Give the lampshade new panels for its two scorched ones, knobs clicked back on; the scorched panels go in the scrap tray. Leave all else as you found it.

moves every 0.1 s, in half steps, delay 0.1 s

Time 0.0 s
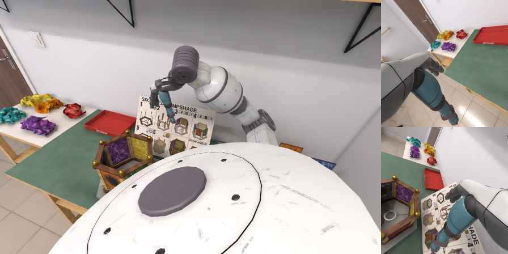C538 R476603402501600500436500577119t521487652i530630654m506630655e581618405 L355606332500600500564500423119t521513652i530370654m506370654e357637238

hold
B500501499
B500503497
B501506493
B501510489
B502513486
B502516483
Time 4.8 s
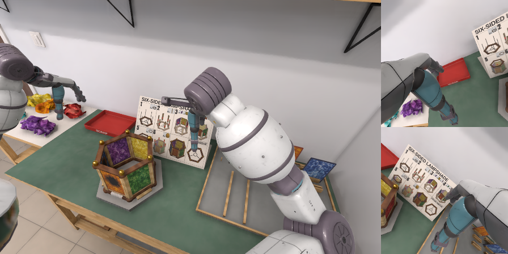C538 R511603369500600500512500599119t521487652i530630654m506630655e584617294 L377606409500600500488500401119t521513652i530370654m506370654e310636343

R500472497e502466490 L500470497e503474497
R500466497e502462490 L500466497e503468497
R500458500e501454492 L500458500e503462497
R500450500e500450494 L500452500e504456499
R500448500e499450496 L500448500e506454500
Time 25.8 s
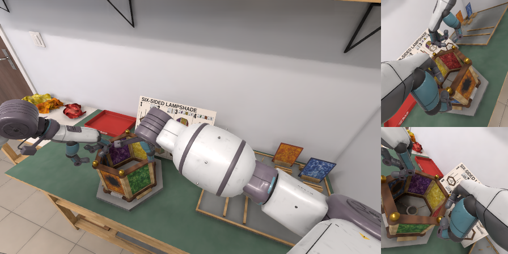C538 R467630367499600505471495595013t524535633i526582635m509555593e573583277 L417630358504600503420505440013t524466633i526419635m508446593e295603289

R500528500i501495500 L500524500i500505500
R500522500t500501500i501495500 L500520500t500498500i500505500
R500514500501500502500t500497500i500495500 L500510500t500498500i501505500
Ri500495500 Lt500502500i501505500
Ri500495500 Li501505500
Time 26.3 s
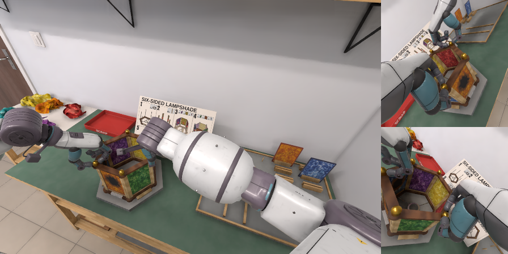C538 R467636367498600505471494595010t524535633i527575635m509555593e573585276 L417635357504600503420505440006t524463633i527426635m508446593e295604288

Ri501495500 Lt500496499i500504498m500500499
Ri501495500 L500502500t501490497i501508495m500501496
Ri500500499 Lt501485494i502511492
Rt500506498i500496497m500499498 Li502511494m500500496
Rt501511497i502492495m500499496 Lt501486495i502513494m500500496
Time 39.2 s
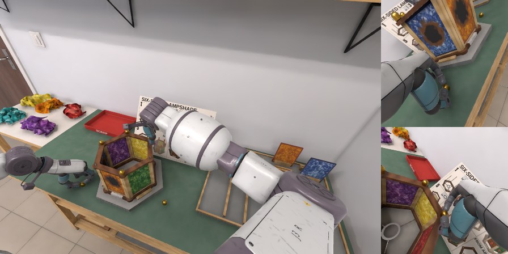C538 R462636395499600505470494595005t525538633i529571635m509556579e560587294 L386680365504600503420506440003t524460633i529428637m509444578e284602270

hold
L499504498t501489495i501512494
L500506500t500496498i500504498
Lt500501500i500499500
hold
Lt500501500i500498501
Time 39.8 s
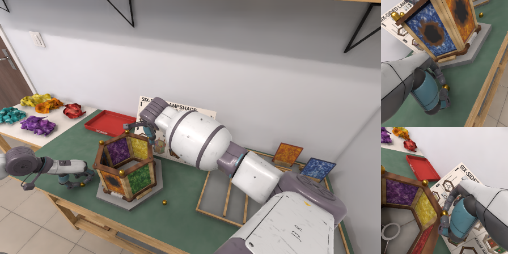C538 R462636395498600505470494595004t525538633i529571635m509556579e560587294 L386680365504600503420506440004t524460633i528428636m509444578e284602270

Lt500502500
Lt500504500i500496500
L500498500t501508502i499491499m500501504
Rt504515494i501487494 L497478500t500509500i498488498m500502509
L497454500t500506500m500502509
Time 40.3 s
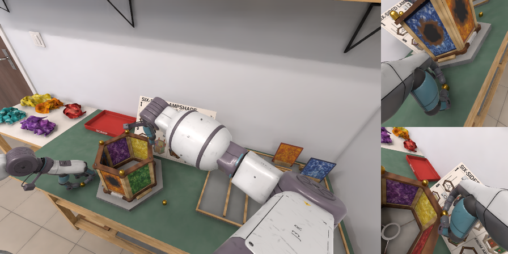C538 R462636395498600505470495595004t525538633i529571635m509556579e560587294 L386680365504600503420505440013t524466634i528421636m509445580e284601270

L497422500t500502499i498496499m500501509
L496402501t500499500i499500500m500500506
L494390502
L496390501m500499502
L496390501
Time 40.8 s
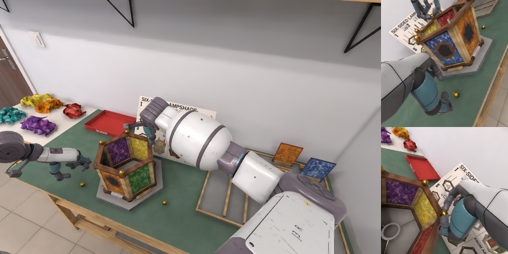C538 R463636395498600505470494595004t525538633i530571636m509556579e560587294 L385656365504600504420506440018t524469633i526415635m509446592e277590273

L500390506
L517396517
L539408530
L562436547
L579464558498500501500
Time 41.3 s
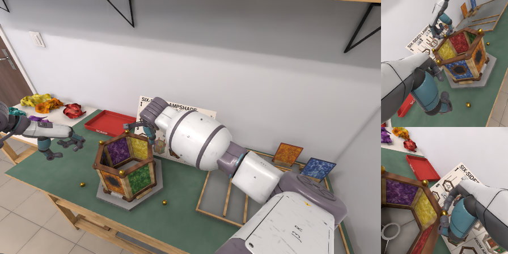C538 R463636395499600505470494595004t525538633i530571636m509556579e560587294 L389629370504600504420506440018t524469633i526415635m509445592e280588284

L588488562
L585498562
L567502548
L546500532
L522500516
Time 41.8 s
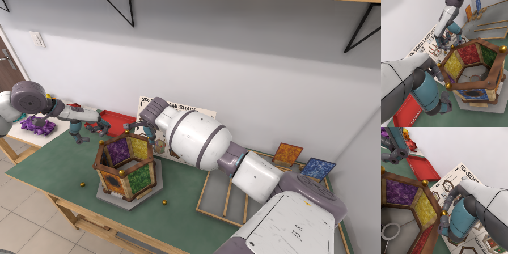C538 R463636395498600505470494595004t525538633i530571636m509556579e560587294 L410627385503600502420504440018t524469633i526415635m509445593e299598302

hold
hold
hold
hold
hold
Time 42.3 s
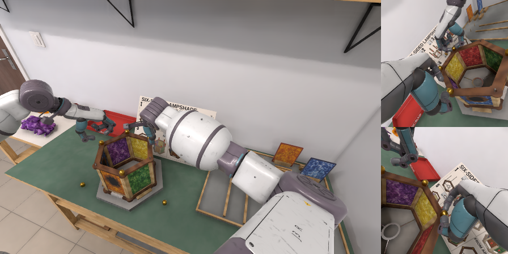C538 R463636395498600505470494595004t525538633i530571636m509556579e560587294 L411627386504600503420505440018t524469633i526415635m509445593e300599302

hold
L500502500
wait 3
Rt505515493i500487492 L499510498t500497500i500503500
L499522496t500495500i500505500
L499530496499500498500
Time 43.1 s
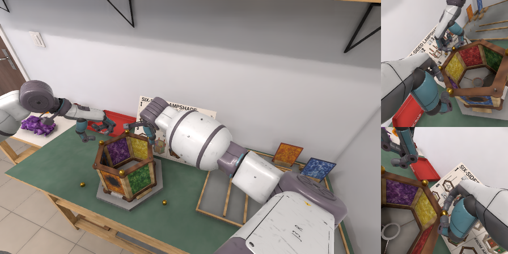C538 R463636395498600505470494595004t526538633i530571636m509556579e560587294 L411628386504600503420505440016t524468633i526417635m509445593e300599301

L497530497i501505501
L499526498t500498500i501505501
L500522500i501505500
L500514500t500498500i500506500
Lt500497500i500506500
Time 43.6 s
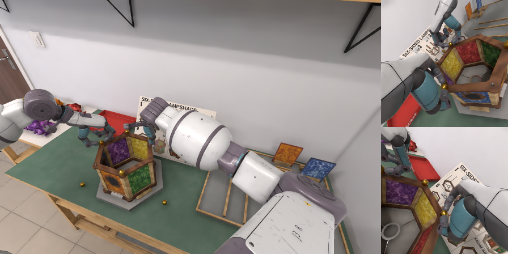C538 R463636395498600505470494595004t527538633i529571635m509556579e560587294 L411635385504600502420505440008t524463634i527424636m509445593e300601299

Lt500497500i500500499
Lt500499499i501503498
Lt501493496i502508495m500500497
Lt501489495i502513494m500501496
Lt501488494i502514493
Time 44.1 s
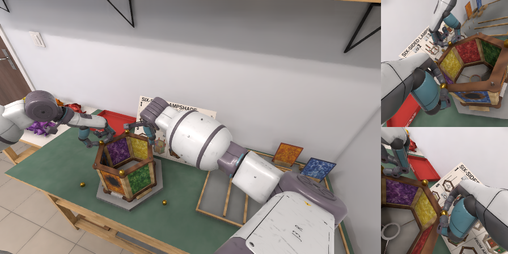C538 R463636395498600505470494595004t527538633i529571635m509556579e560587294 L411635385504600502420505440004t524461633i527427635m509446590e300601299

Lt501487494i502514493m500500496
L497504500t502487495m500500496
R497500500 L497508500m500500496
R497492500 Lm500500496
R497484500 L499508498
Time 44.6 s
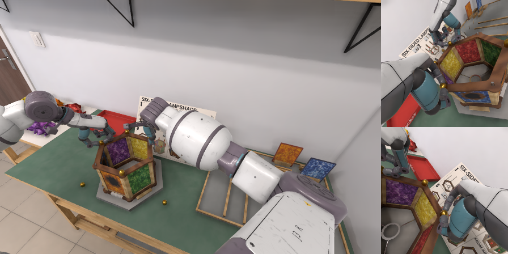C538 R462636395498600505470495595004t527538633i529571636m509556579e560587294 L411636385504600503420505440003t524460632i527427635m509446584e300601299

R498478501 L500508500m500500496
R498474501
R500486500 Lm500499497
hold
R501500502
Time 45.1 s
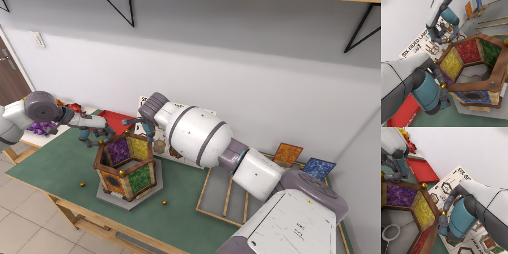C538 R462632395498600505470494595004t528538633i529571635m509556579e560585295 L412636385504600503420505440004t524460632i527427635m509445579e300602299

Rt501515493i501487493
hold
hold
R500500503
hold
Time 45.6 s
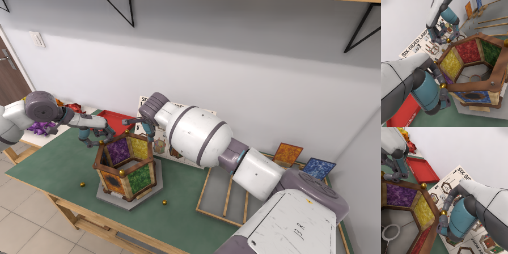C538 R462632395498600505470494595004t528538633i530571636m509556579e560585295 L412636385504600503420505440004t524460632i527427635m509445579e300602299

hold
hold
R500480500e505484506
R503462497
R516462481 L499502498
R529478460 L499498498
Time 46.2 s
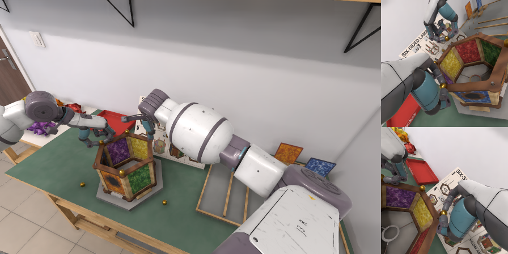C538 R463627395498600506471494595004t528538633i530571636m509556579e562582294 L411636385505600503420505440004t524460632i527427635m509445579e300601299

R548486440
R558492423
R563498414
R563500414497500500500
R563506417e560458414 L500500500
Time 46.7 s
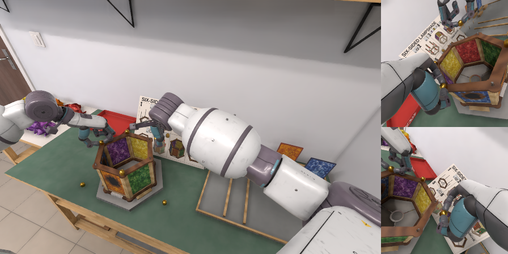C538 R477624376499600506471494595004t528538633i530571636m509556579e578576275 L411635385504600503420505440004t524460633i527427635m509445579e300601299

R560516419
R554542427
R541568441
R524588463
R510600484
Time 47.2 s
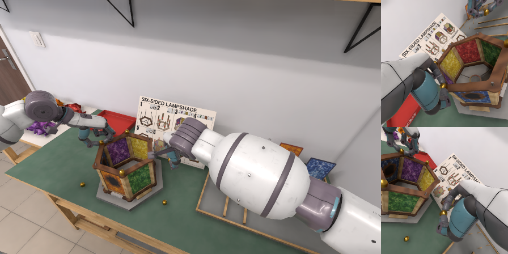C538 R491634357499600505470495595004t528538633i530571636m509556579e587571255 L411635385504600503420505440004t524460633i527427635m509445579e300601299

R499606496e485538495
R494606500e482542500
R494604502e477548501
R493606501e476552500
R493604501e473550499
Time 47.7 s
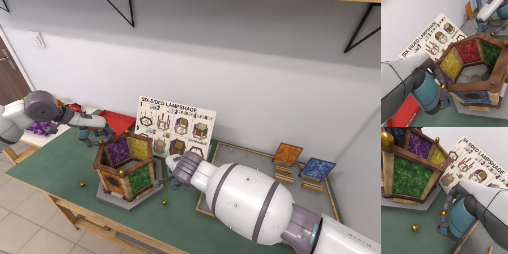C538 R491663356499600504470496595004t528538633i530571636m509556579e582583255 L411635385504600503420505440004t524460633i527427635m509445579e300601299

R496598501e473548499
R496574501e479538497
R497552500e485526497
R500524500
hold
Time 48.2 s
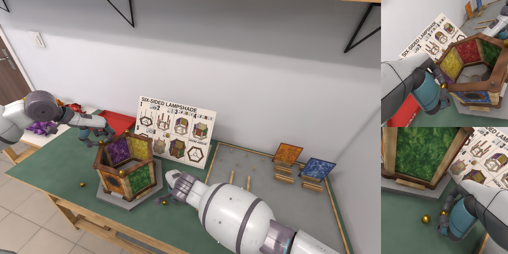C538 R490683357499600504470496595004t528538633i530571636m509556579e577591255 L411635385504600503420505440004t524460633i527427635m509445579e300601299

hold
Rt500514494
R500502500t500511495i499489494
R500504500t500504499i499496499
Rt501500500i501500500
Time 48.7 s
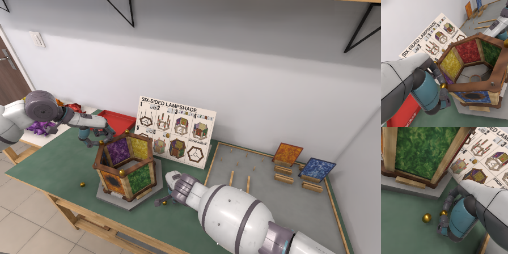C538 R490683356499600505470495595005t527538633i529571635m509556579e577592255 L411635385504600503420505440004t524460633i527427635m509445579e300601299

R500504500t501499500i502501500
hold
R500504500t500499500i500501500
Rt500497500i500503500
Rt499493501i499509499m500499504
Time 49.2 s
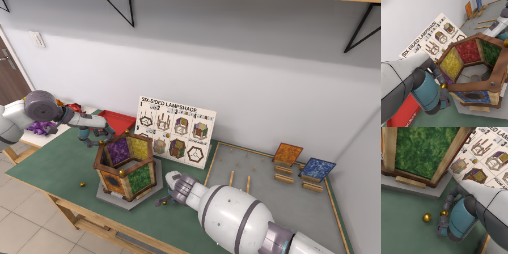C538 R490684356499600505470495595008t528536633i530573636m509556579e577592255 L411635385504600503420505440004t524460633i527427635m509445579e300601299

R500498500t498490501i497514499m500500507
R502478499t497490502i497510500m500500507
R503454500t497493500i497504500m500500507
R504424499t498500499i498500500m500499506
R506404498t499504499m500499505
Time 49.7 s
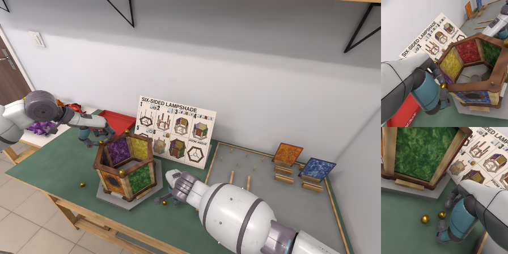C538 R490677356499600505470495595025t524524634i527586635m509555588e580588254 L411635385504600503420505440004t524460633i527427635m509445579e300601299

R504394499t500506499m500499503e528446502
R506392498t500505500m500500502e528444505
R506390498e525446502
R503392497498500501500e523450502
R496390498e517454507
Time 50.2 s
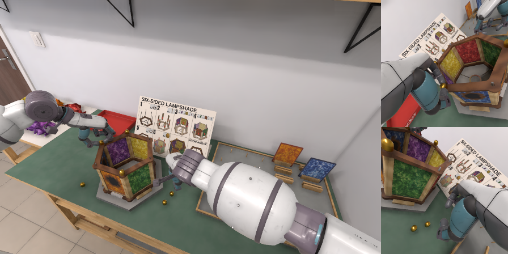C538 R492648356499600505471495595018t524531634i526585635m509554593e587573254 L411635385504600502420505440004t524460633i527427635m509445579e300601299

R485396495e509466513
R457412493e495490531
R427434489e481516551
R405462487e462542567
R395484488e449556573
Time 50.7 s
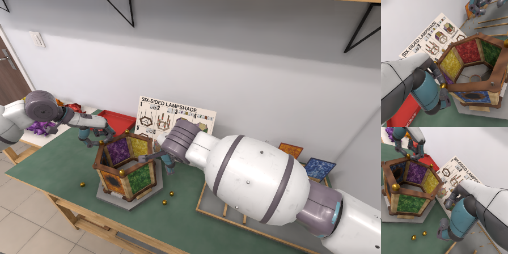C538 R480625353498600505471495595018t524531634i526585635m509554593e584573264 L411635385504600503420505440004t524460633i527427635m509445579e300602299

R390496486e439564576
R392500485e432564574
R399504484500500500500e431560567
R411504489e436550558
R441518493e455536534
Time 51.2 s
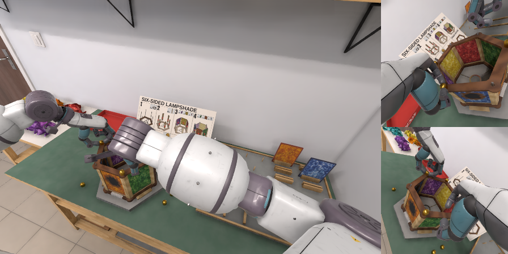C538 R452625349498600505471495596018t524531634i526585635m509554593e566589282 L411635385504600503420505440004t524460633i527427635m509445579e300601299

R472528495
R492520497
hold
hold
R500510500i499498500
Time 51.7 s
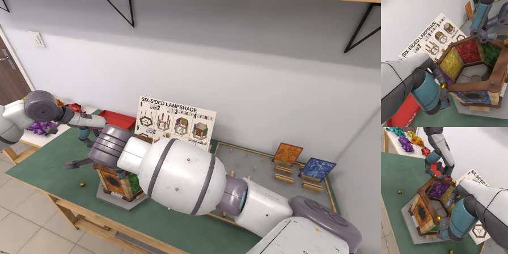C538 R446629348498600505471495596018t524531634i526585635m509554593e563593283 L411635385504600503420505440004t524460633i527427635m509445579e300601299

R500518497t500503500i500495500
R500524497
R500526500t500504500i500495500
R500524500i500495500
R500518500t500503500i500495500
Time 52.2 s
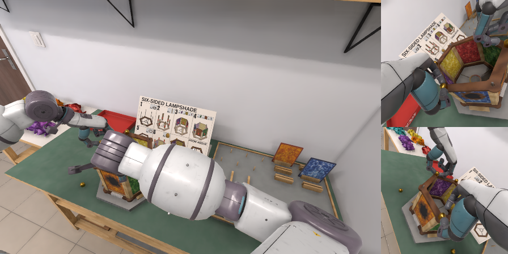C538 R446634348498600505471495596012t524535634i526580635m509554593e563595281 L411635385504600503420505440004t524460633i527427635m509445579e300601299

R500510500t500502500i501495500
R500504500t500497499i501495500
Ri500495500
Ri500495500
Rt500499500i500495500 Lt503487494m500499499
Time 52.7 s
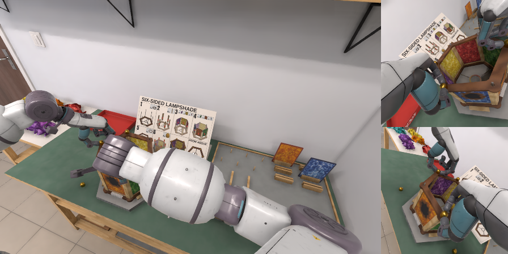C538 R446636348498600505471495596009t524533633i527571636m509554593e563595280 L411635385504600503420505440004t524460633i527427635m509445579e300601299

Rt500501500i500499499
Rt501506499i501496497m500500498
Rt501511497i502491495m500499496
R500506500t501513495i502488493
R500508500m500500496 L500498500
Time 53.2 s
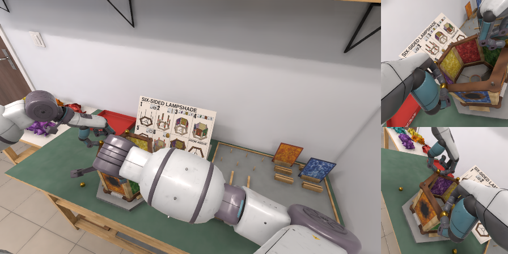C538 R446636348498600505471495596004t524537632i527570635m509554589e563596280 L411635385504600503420505440004t524460633i527427635m509444578e300601299

R500508500t501513495i503486493m500500496 L500492500
R500508500m500500496 L500482500
R500508500502500499500m500500496 L500476500
Rm500500496 L500478500
L500490500
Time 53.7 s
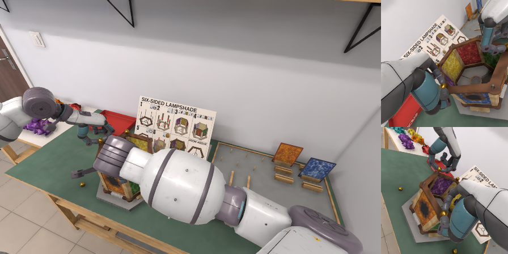C538 R447636348498600505471494596004t525537632i532570635m509554583e563596280 L412632385504600503420505440004t525460633i527427635m509444578e300600300

Rm500500496
hold
hold
Rt502513495m500502499
hold
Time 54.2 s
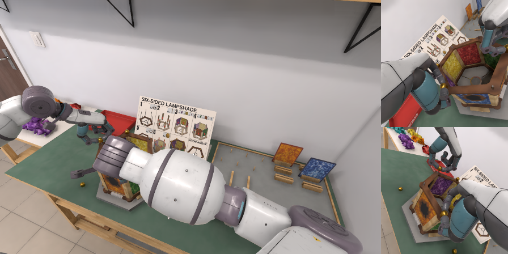C538 R447636348498600505471494596004t524538633i532570635m509555579e563596280 L412631385504600503420505440004t525460633i527427635m509444578e300600300

L500498503
hold
hold
hold
L497482500
L492466499
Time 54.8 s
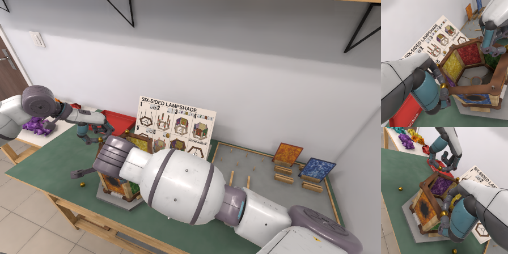C538 R447636348498600505471494595005t524538633i532570635m509556579e563596280 L411631385504600502420505440004t525460633i527427635m509444578e300600300

R498504501 L469468495
R498498501t503513495i498485492 L441484487500500500500
L416496480
L404504477
L409532478
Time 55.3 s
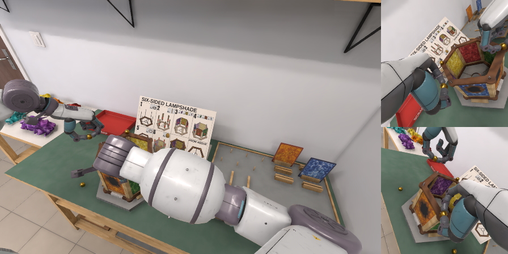C538 R447636348498600505471495596004t525537633i535568635m509556579e563596280 L398625382504600503420505440004t525460633i527427635m509444578e286591291

Rt503514494i495486491 L426558482
L455586488500502500500
R501500502 L480598496
Rt505514493i502487493 L497606497
L504606499
